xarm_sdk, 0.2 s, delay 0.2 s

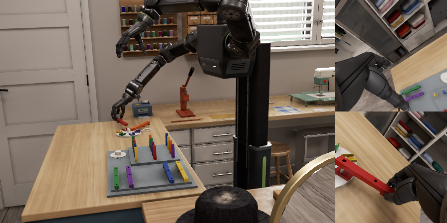R 483 -418 48, 11 8 -99, 99 8 12, 12, tips 11 30 105, 18 54 107, 3 55 108, -8 34 56, -18 33 50. L 538 183 453, 0 0 -100, -100 0 0, 81, tips 13 10 103, 18 -89 104, 3 -90 105, -11 -90 102, -24 -88 86. Base. Camera 865 1459 557, -33 -91 -24, -94 35 -4
right.set_servo_cartesian([483.5, -417.9, 48.5, 173.3, -4.2, 95.1])
right.set_gripper_position(126)
right.move_thumb(11.2, 29.7, 104.8)
right.move_index(18.0, 53.6, 107.2)
right.move_middle(2.9, 54.9, 107.5)
right.move_ring(-8.4, 33.8, 55.7)
right.move_little(-18.0, 32.8, 50.3)
left.set_servo_cartesian([538.4, 182.9, 452.9, 179.9, 0.0, -90.0])
left.set_gripper_position(850)
left.move_thumb(12.6, 10.4, 103.3)
left.move_index(17.7, -89.0, 104.3)
left.move_middle(3.3, -89.5, 105.2)
left.move_ring(-10.5, -90.1, 102.1)
left.move_little(-23.7, -87.9, 85.7)
base.move(0.0, 0.0, 0.0)

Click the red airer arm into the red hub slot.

right.set_servo_cartesian([483.9, -419.4, 40.6, 173.3, -4.1, 94.7])
right.set_gripper_position(0)
right.move_thumb(12.0, 38.9, 102.1)
right.move_index(17.6, 47.7, 105.9)
right.move_middle(3.2, 51.2, 106.4)
right.move_little(-17.3, 32.5, 49.9)
left.set_servo_cartesian([538.3, 182.9, 453.0, 179.9, 0.1, -90.0])
base.move(0.0, -0.2, 0.0)
